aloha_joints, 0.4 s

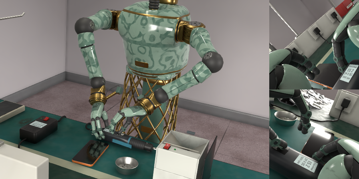R joints 95 -1 22 95 -6 41 10, 424 0 22, 3 47 -88, 100 0 4, 32, tips 13 17 104, 17 62 105, 3 62 105. L joints 78 37 53 103 -27 40 -52, 446 56 58, 32 -31 -90, -82 38 -43, 32, tips 18 -18 105, 18 -63 106, 3 -63 106. Torso joints 679. Camera 1486 515 628, -87 -34 -34, -39 91 9
[1.368, 0.638, 0.928, 1.797, -0.464, 0.700, -0.915, 0.40, 0.018, -0.018, 0.105, 0.018, -0.063, 0.106, 0.003, -0.063, 0.106, 1.658, -0.017, 0.381, 1.666, -0.104, 0.710, 0.166, 0.40, 0.013, 0.017, 0.104, 0.017, 0.062, 0.105, 0.003, 0.062, 0.105, 0.679]

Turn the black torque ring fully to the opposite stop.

[1.430, 0.621, 0.904, 1.856, -0.363, 0.756, -0.963, 0.45, 0.008, -0.014, 0.104, 0.018, -0.063, 0.105, 0.003, -0.063, 0.106, 1.657, -0.014, 0.380, 1.663, -0.106, 0.707, 0.167, 0.22, 0.014, 0.041, 0.097, 0.017, 0.045, 0.101, 0.004, 0.053, 0.103, 0.679]
